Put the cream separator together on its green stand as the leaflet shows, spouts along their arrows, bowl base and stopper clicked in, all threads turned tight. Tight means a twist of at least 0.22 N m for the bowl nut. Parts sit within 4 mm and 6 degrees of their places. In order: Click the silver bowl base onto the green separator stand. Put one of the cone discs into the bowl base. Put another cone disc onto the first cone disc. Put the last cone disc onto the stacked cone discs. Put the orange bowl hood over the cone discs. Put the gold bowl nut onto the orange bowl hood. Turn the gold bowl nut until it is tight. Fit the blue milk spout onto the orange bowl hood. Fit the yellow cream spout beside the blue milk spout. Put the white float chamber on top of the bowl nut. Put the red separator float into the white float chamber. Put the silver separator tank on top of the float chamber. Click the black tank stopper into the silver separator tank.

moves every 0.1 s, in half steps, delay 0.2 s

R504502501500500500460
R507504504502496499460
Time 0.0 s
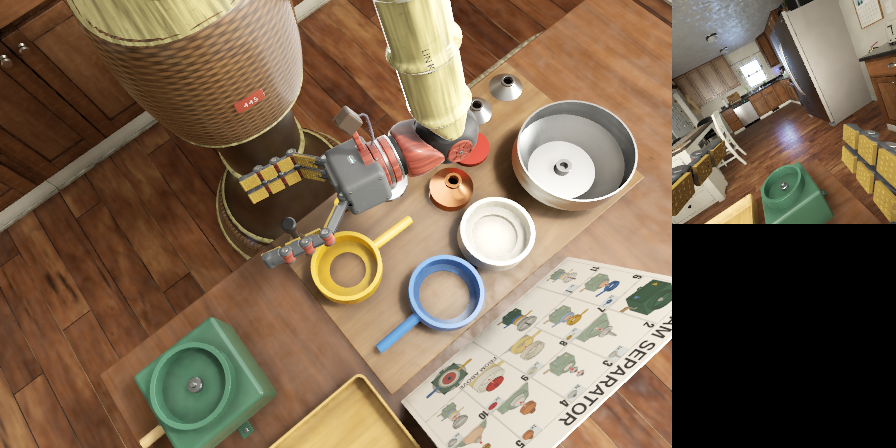C569 R458646302409508459466543584132e492547357

R514504510505488497460
R523506523509476496500
R532506536516464496500
R541508547522454496460
R546508552526448495460
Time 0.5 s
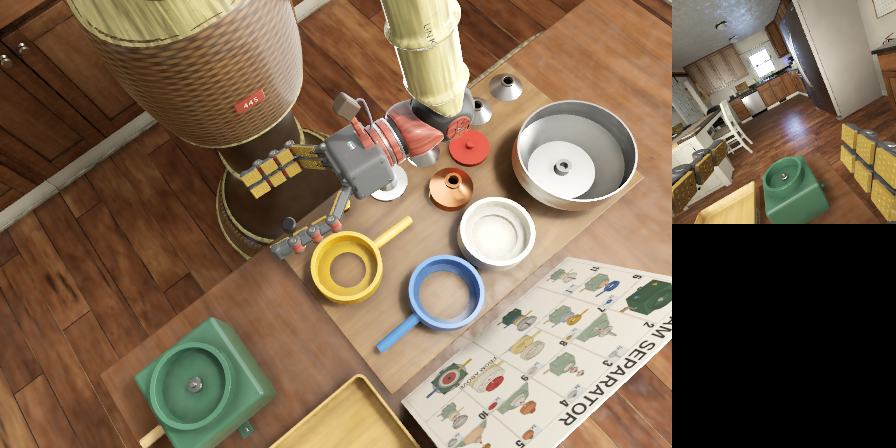C569 R460647305415512449457540581127e492544361

R549510555528446497460
R549510555528444497460
R550510553529444500460
R549510555529444502460
R551510556528446504465
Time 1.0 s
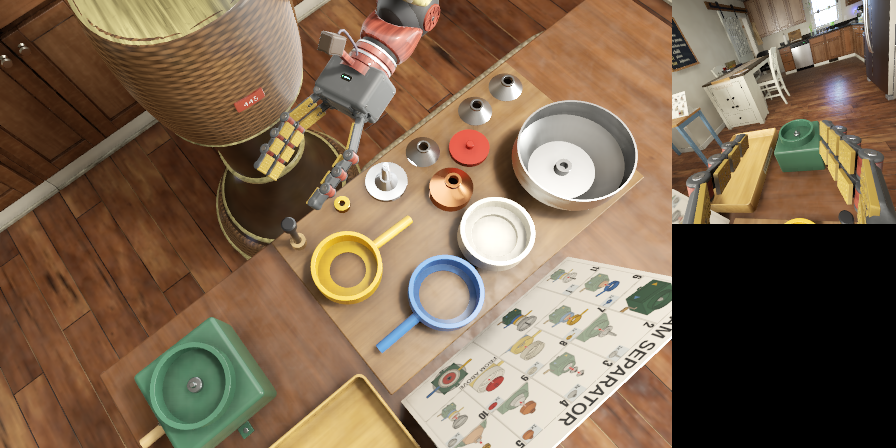C569 R471648319447528420424525559084e492531382

R550510558530446504500
R552510558529444506500
R550510558529444506500
R552510558527444507500
R552508558527444507500
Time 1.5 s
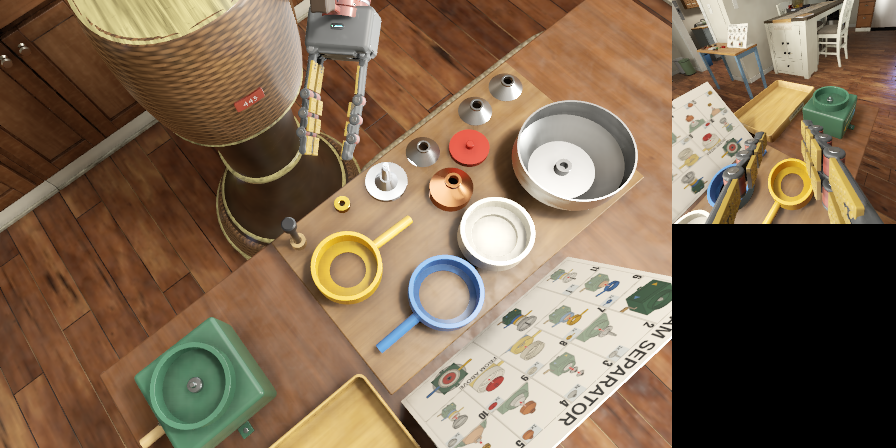C569 R483650335488547413403511520045e482517398

R552510558526444509500
R552508558526444511500
R549508555523448513500
R544506550521452514500e408462503
R537506539516462511500
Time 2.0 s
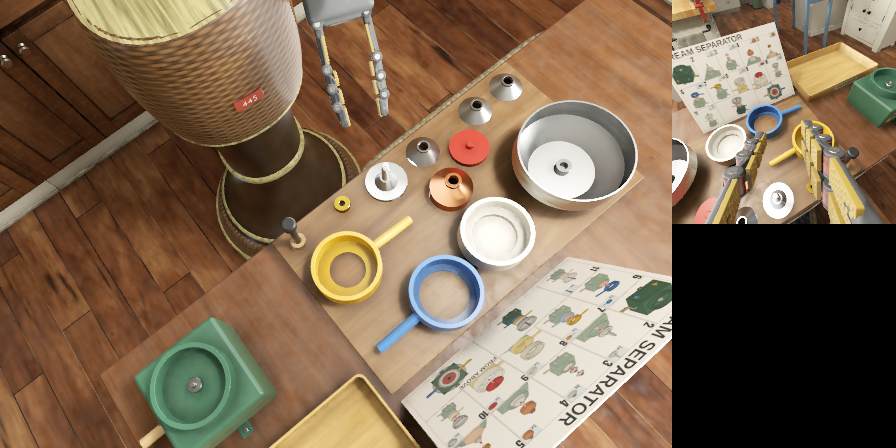C569 R495652350522566428404503473045e468506404

R528504526510472507500
R519502514505484504500
R512502503503494503500
hold
R505500497500500500500
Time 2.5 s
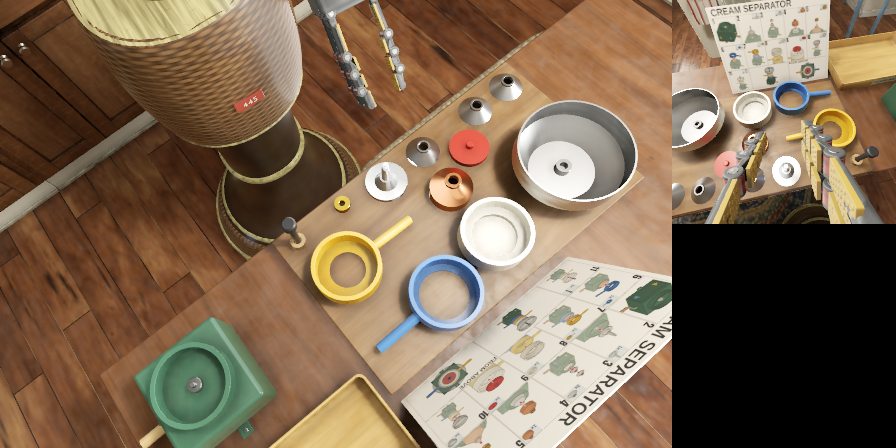C569 R500652358534574442413500450045e459502405

hold
hold
R504502499
R506508500e469498498
R506518500e468508497
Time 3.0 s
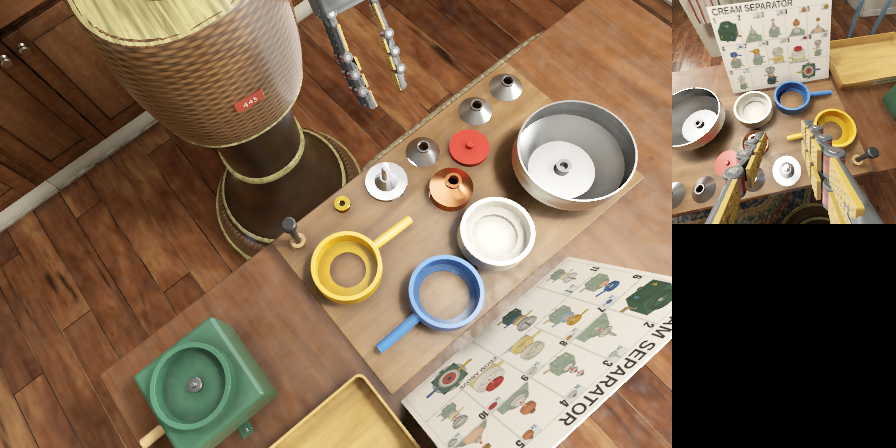C569 R500652358534574442414500450044e458501405

R504532499e465520499
R504542499e463530498
R504550499e463540500
R504558499e467546499
R504566499e478552496
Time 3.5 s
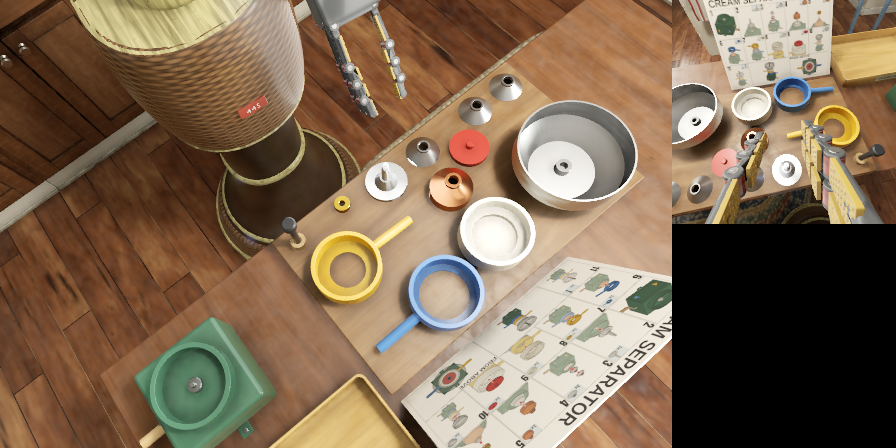C569 R500659358534574442413500450045e459507405

R502564499e478550496
R504554499e471542498
R504548499e467536499
R504548501e469536500
R504548499e469538498
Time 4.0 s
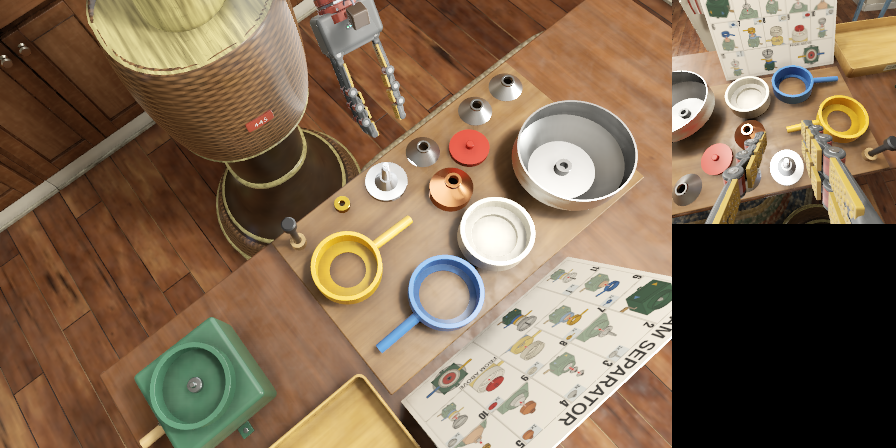C569 R501674358534574442413500450045e460521404

R504548499e469536498
R504548499e469536498
R502548499e469536500
R504546499e467534499
R504544501e467534499
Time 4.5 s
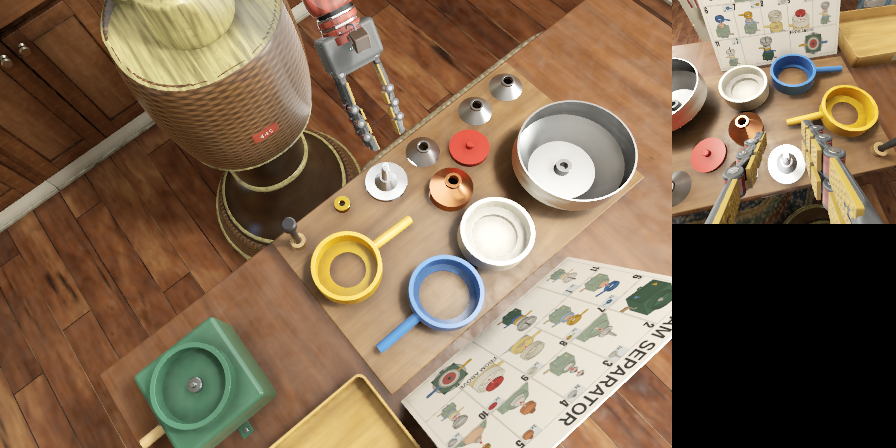C569 R501685358534574442413500450044e460533404

R504544501e469534500
R504546499e471534498
R504546499e469534498
R504542499e466532501
R502534501e460524503
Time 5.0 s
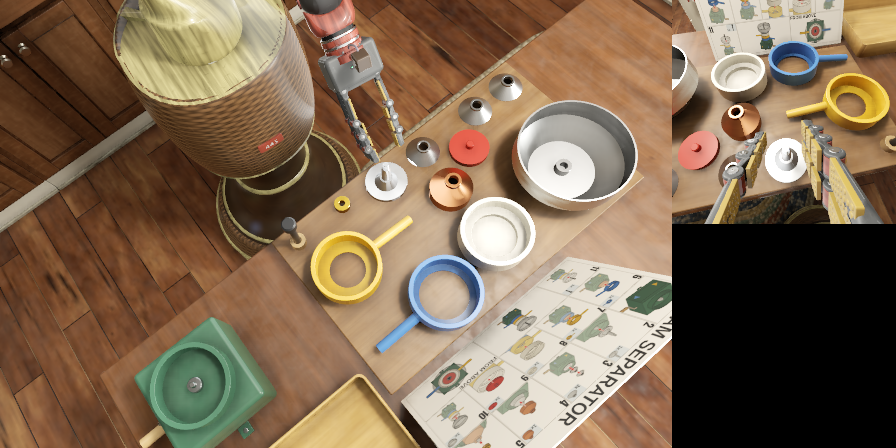C569 R501697358534574442413500450045e459544404

R504522499e460514503
R504510499
R504504499
hold
hold
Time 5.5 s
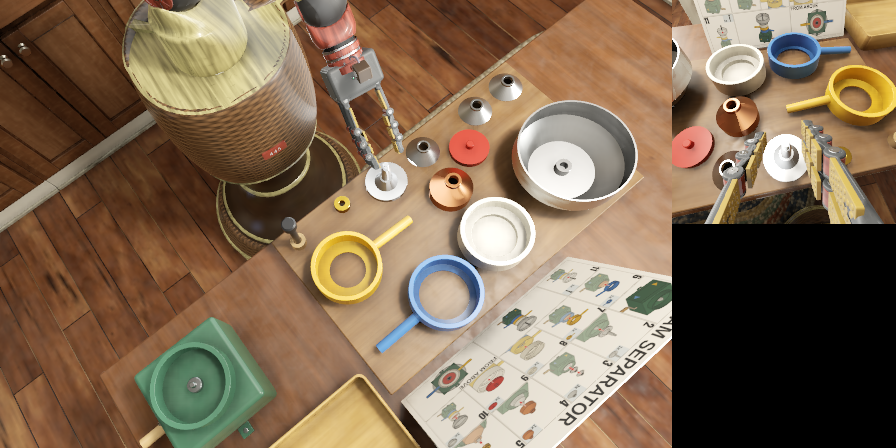C569 R500702358534574442413500450045e457551405

hold
hold
R499514504
R495526509
R499538504501500502500
R507542498
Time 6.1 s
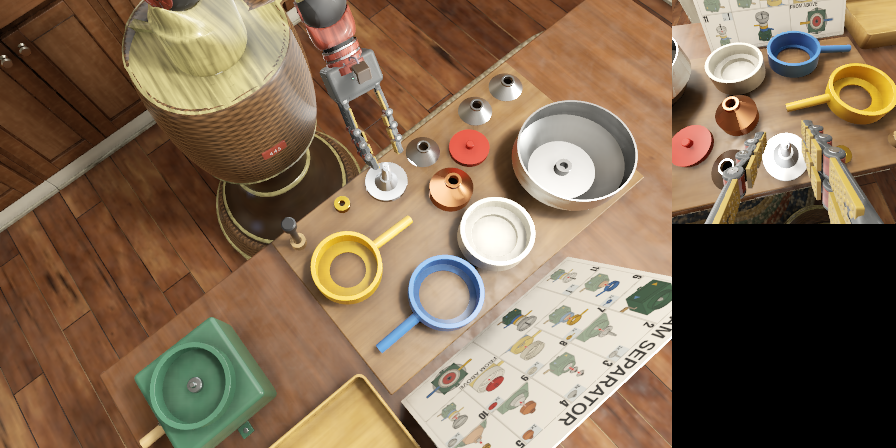C569 R500704359534574442413500450045e458552405

R511546491
R507546491500500500500
R507540491
R506534493
R505522495
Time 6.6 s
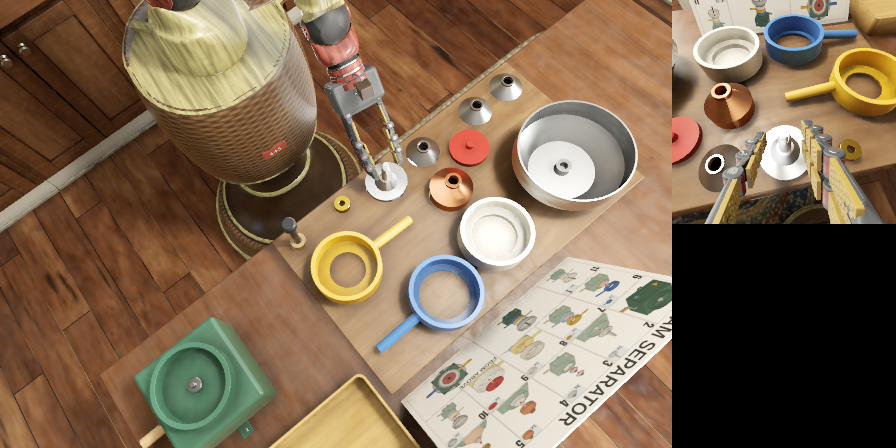C569 R500714358533575442413499450045e467560402

hold
hold
R504502501
hold
R504504499500500500460
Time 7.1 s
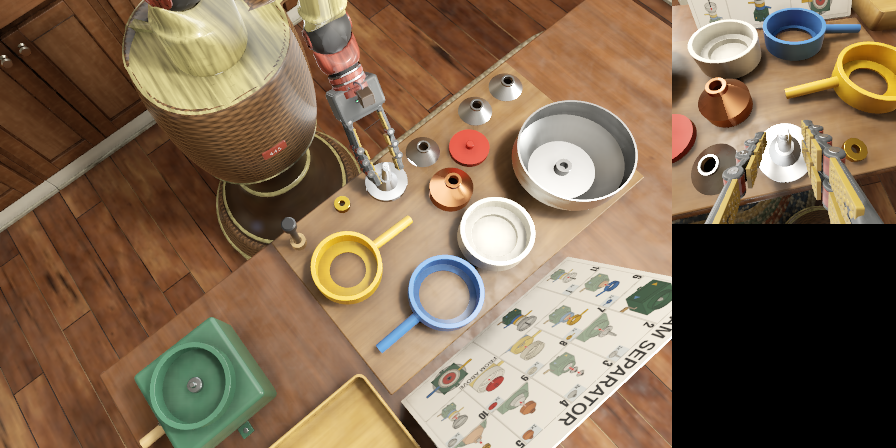C569 R501717357533575442413500450045e470564400

R502504499500500500460
R502502499500500500460
hold
hold
R504504501500500500462
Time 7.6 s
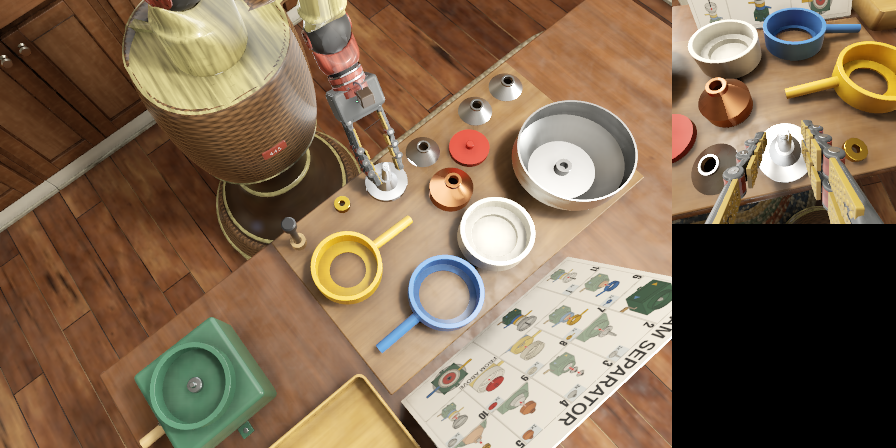C569 R501717357533574442413500450042e470564400

hold
hold
hold
hold
hold
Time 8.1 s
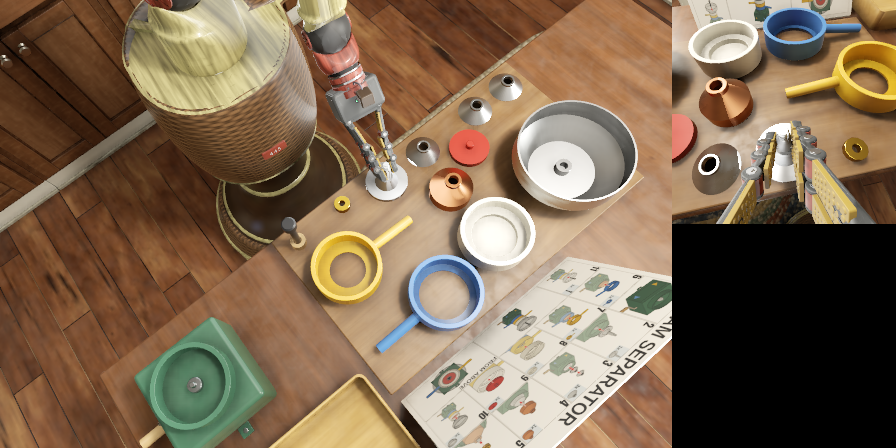C569 R501717357534574442413500450018e470564400

hold
R504502499499500502500
hold
hold
hold
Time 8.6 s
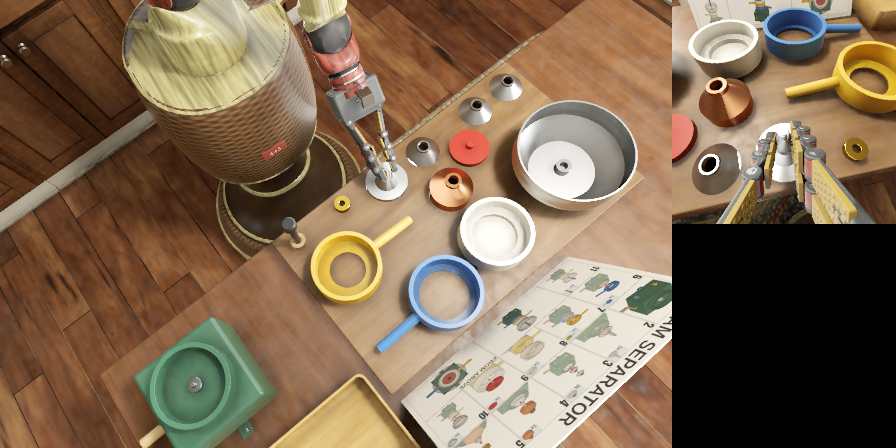C569 R501717357533575442413500450017e470564400

hold
hold
R507504498
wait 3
R504486499
R502466494500502500500
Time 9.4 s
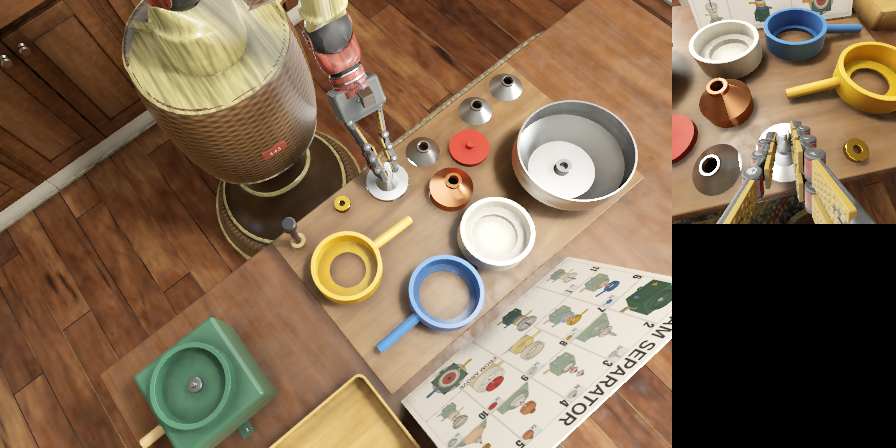C569 R501717357533575442413500450017e470564400

R490446470500508500500
R472436444500514500500
R457432417499520502500
R448432403498524501500
R444434395498528501500
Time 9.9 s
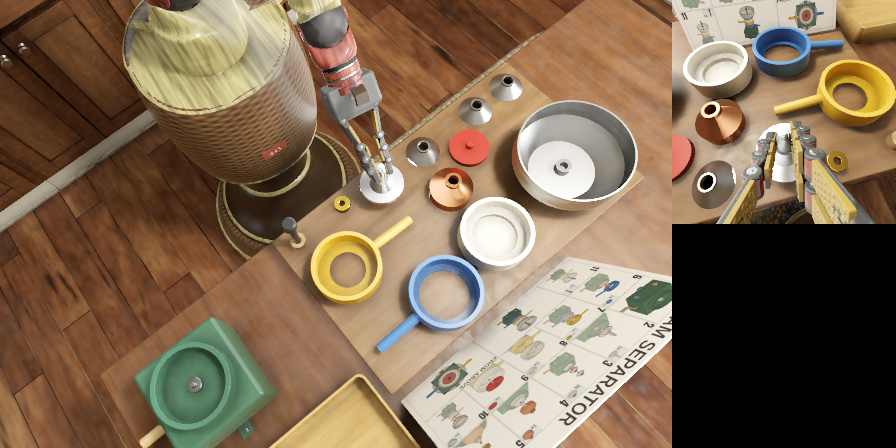C569 R497706349530575441411500455017e461556400

R442436395498528501500
R440442394498528501500
R436448393498530501500
R431454391498530501500
R427458390496532501500
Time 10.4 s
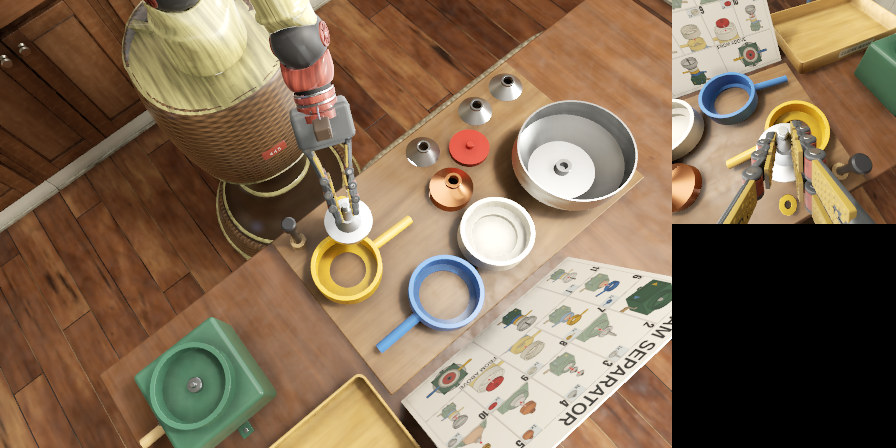C569 R482690323516575436403500476017e444545395

R422464393498532501500
R419470395498532501500
R417478394498530501500
R414486393497532503500
R411492394497532503500
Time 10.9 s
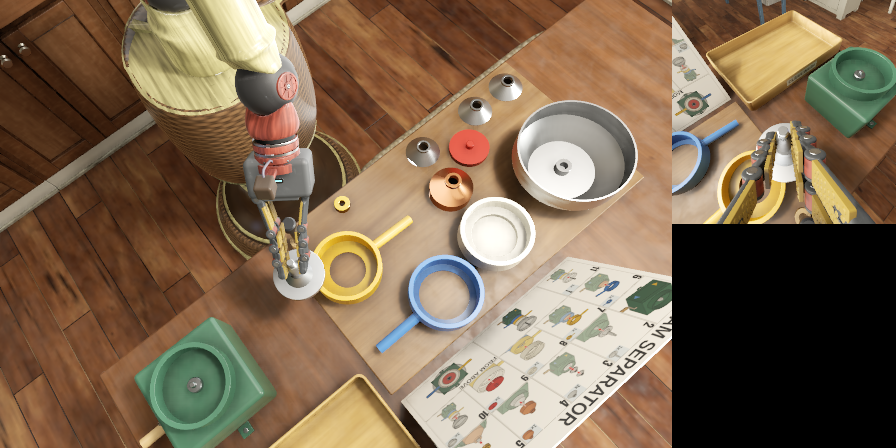C569 R462681296499575434400501501017e437541389

R410496398498532501500
R407502402498532501500
R406504403498530501500
R414508414498528501500
R425508425498524501500
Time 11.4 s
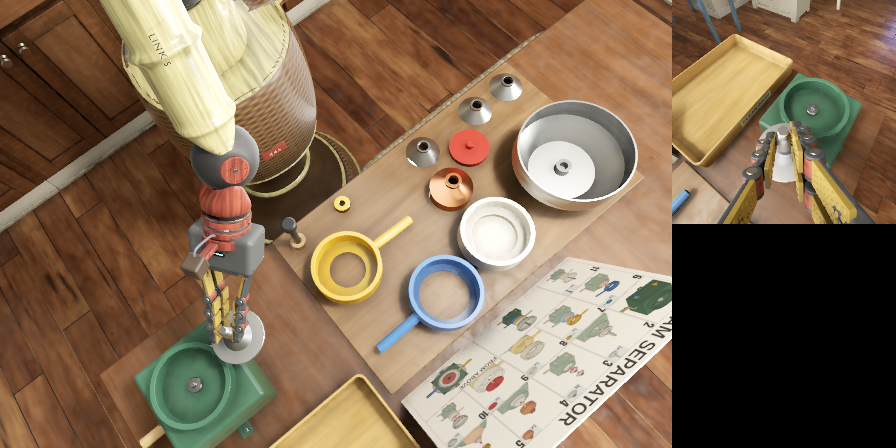C569 R438681270482575437404500528017e434544374

R445506445497518503500
R465504461499512502500
R484504481
hold
hold
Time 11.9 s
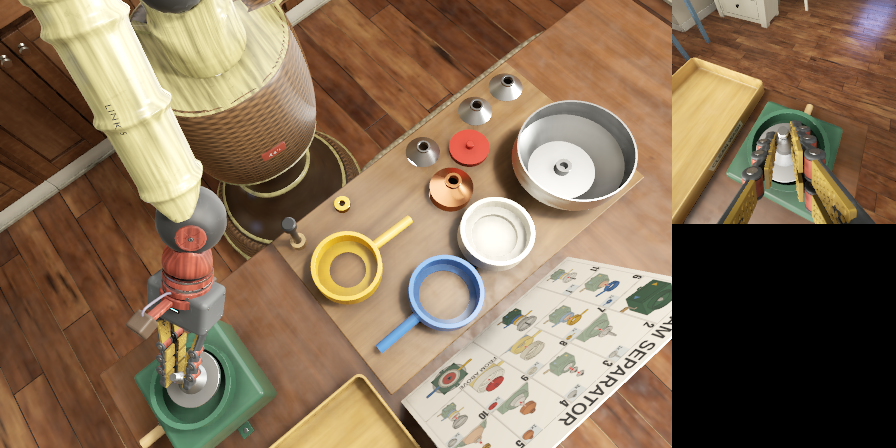C569 R422682256472575440410500543017e432549362

hold
hold
R498502491
R493502488
R493502490
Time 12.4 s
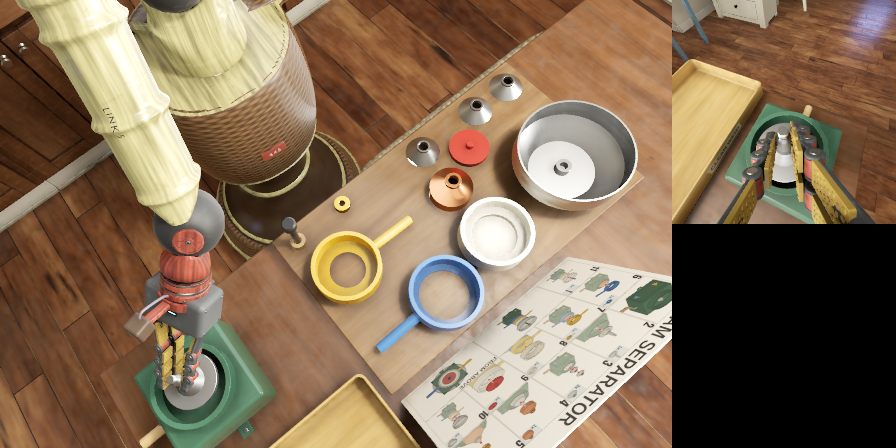C569 R422682255471575440410500543017e431549361

hold
R504500499498502501500
hold
hold
hold
